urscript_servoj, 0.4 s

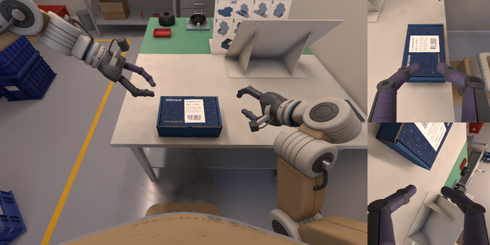R joints 11 -2 -16 140 45 -100 -59, 432 -190 972, 73 33 -60, 47 40 79, 40, tips 0 -29 146, 0 28 146. L joints 86 37 -71 85 -68 23 147, 461 105 1011, 3 -73 -68, -100 -4 0, 26, tips 0 22 146, 0 -21 147. Torso joints 481. Base. Head 0 54. Camera 95 1 1340, 58 0 -82, 0 -100 0
servoj([0.1942, -0.0392, -0.2727, 2.4477, 0.7838, -1.7462, -1.0332]) # right
rq_move(174) # right
set_thumb([0.000, -0.029, 0.146]) # right
set_index([0.000, 0.028, 0.146]) # right
servoj([1.4984, 0.6401, -1.2326, 1.4890, -1.1803, 0.3972, 2.5595]) # left
rq_move(202) # left
set_thumb([0.000, 0.022, 0.146]) # left
set_index([0.000, -0.021, 0.147]) # left
set_torso([0.481])
set_base([0.000, 0.000, 0.0000])
set_head([0.0011, 0.9495])

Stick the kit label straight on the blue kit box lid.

servoj([0.1948, -0.0392, -0.2728, 2.4467, 0.7838, -1.7461, -1.0328]) # right
rq_move(173) # right
set_index([0.000, 0.027, 0.146]) # right
servoj([1.4485, 0.5190, -1.2508, 1.4454, -1.1233, 0.3160, 2.5730]) # left
set_thumb([0.000, 0.021, 0.146]) # left
set_index([0.000, -0.021, 0.146]) # left
set_base([0.000, 0.000, -0.0001])
set_head([-0.0011, 0.9487])
